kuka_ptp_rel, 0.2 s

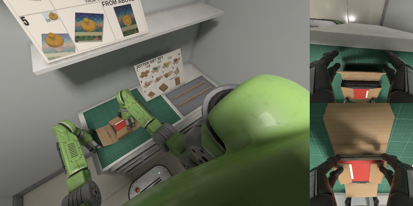R joints -11 -5 49 54 150 118 -31, 507 -72 892, -1 18 -98, -100 -6 0, 96, tips 18 -56 146, 18 56 147, -18 55 146, -18 -56 146. L joints 0 -7 43 63 147 122 -37, 496 159 881, 1 -16 -99, 100 6 0, 111, tips 19 64 147, 18 -64 147, -18 -64 147, -18 64 147. Torso joints 813. Base. Camera 93 -39 1649, 47 -31 -82, -55 -84 0

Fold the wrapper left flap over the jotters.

R: GRIP(95.6)
L: PTP_REL {A1 0.47, A2 0.06, A3 -0.59, A4 0.58, A5 3.20, A6 -0.42, A7 0.20}
L: GRIP(111.4)
